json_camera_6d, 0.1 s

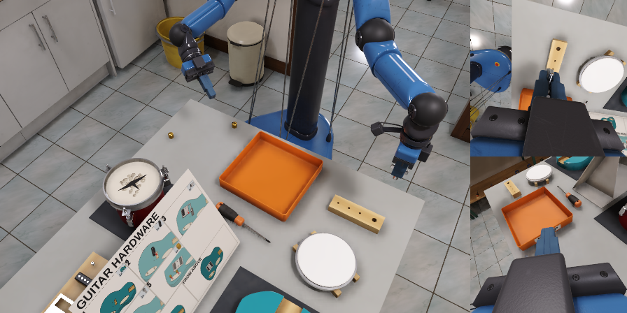R -75 -199 1289, 46 88 -14, -87 41 -28, 0. L 427 37 1058, 4 62 78, -52 68 -52, 8. Base. Camera 1100, -3 -63 -78
{"right": {"position": [-0.075, -0.199, 1.289], "rotation": [0.190, -0.255, -0.948, -0.867, 0.409, -0.284], "gripper": 0.000}, "left": {"position": [0.427, 0.037, 1.058], "rotation": [0.856, 0.384, -0.346, -0.516, 0.682, -0.518], "gripper": 0.008}, "base": [0.000, 0.000, 0.000]}

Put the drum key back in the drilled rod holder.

{"right": {"position": [-0.075, -0.199, 1.289], "rotation": [0.190, -0.255, -0.948, -0.867, 0.409, -0.284], "gripper": 0.000}, "left": {"position": [0.428, 0.037, 1.058], "rotation": [0.856, 0.384, -0.345, -0.515, 0.682, -0.518], "gripper": 0.000}, "base": [0.002, 0.002, -0.003]}
